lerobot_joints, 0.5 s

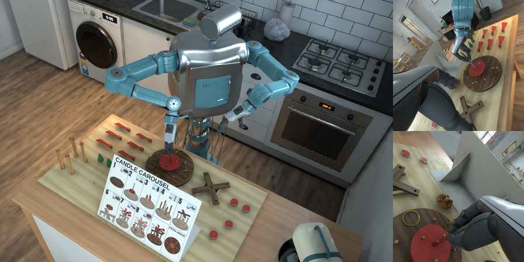R joints 111 68 -118 134 -131 82 -78, 420 -315 1055, 0 0 -100, 87 -49 0, 0, tips 15 40 124, 24 53 125, 6 54 125. L joints 95 14 -74 78 102 -72 -23, 478 -48 1181, 0 0 -100, -5 100 0, 96, tips 15 12 123, 21 -106 124, 4 -106 125. Torso joints 388. Base. Camera 1460 -623 2264, -66 27 -70, 31 95 8
{"right_j1.pos": 111.3, "right_j2.pos": 67.7, "right_j3.pos": -118.2, "right_j4.pos": 133.9, "right_j5.pos": -131.0, "right_j6.pos": 82.1, "right_j7.pos": -78.2, "right_grip.pos": 0, "right_thumb_x.pos": 15.2, "right_thumb_y.pos": 39.9, "right_thumb_z.pos": 124.1, "right_index_x.pos": 24.1, "right_index_y.pos": 52.8, "right_index_z.pos": 125.4, "right_middle_x.pos": 6.1, "right_middle_y.pos": 54.4, "right_middle_z.pos": 125.2, "left_j1.pos": 94.8, "left_j2.pos": 13.7, "left_j3.pos": -73.7, "left_j4.pos": 77.9, "left_j5.pos": 101.7, "left_j6.pos": -72.2, "left_j7.pos": -23.1, "left_grip.pos": 100, "left_thumb_x.pos": 15.2, "left_thumb_y.pos": 12.0, "left_thumb_z.pos": 123.1, "left_index_x.pos": 21.2, "left_index_y.pos": -105.7, "left_index_z.pos": 124.2, "left_middle_x.pos": 4.1, "left_middle_y.pos": -106.2, "left_middle_z.pos": 125.3, "t1.pos": 387.8, "forward.pos": 0.0, "left.pos": 0.0, "turn_left.pos": 0.0}

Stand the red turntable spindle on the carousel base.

{"right_j1.pos": 109.8, "right_j2.pos": 67.3, "right_j3.pos": -118.7, "right_j4.pos": 134.1, "right_j5.pos": -132.7, "right_j6.pos": 81.8, "right_j7.pos": -76.7, "right_grip.pos": 0, "right_thumb_x.pos": 16.1, "right_thumb_y.pos": 48.3, "right_thumb_z.pos": 121.3, "right_index_x.pos": 23.2, "right_index_y.pos": 48.7, "right_index_z.pos": 124.0, "right_middle_x.pos": 5.9, "right_middle_y.pos": 50.8, "right_middle_z.pos": 123.7, "left_j1.pos": 94.8, "left_j2.pos": 13.6, "left_j3.pos": -73.7, "left_j4.pos": 77.9, "left_j5.pos": 101.7, "left_j6.pos": -72.2, "left_j7.pos": -23.2, "left_grip.pos": 100, "left_thumb_x.pos": 15.1, "left_thumb_y.pos": 12.0, "left_thumb_z.pos": 123.1, "left_index_x.pos": 21.2, "left_index_y.pos": -105.7, "left_index_z.pos": 124.2, "left_middle_x.pos": 4.1, "left_middle_y.pos": -106.2, "left_middle_z.pos": 125.3, "t1.pos": 387.8, "forward.pos": 0.0, "left.pos": 0.0, "turn_left.pos": 0.0}
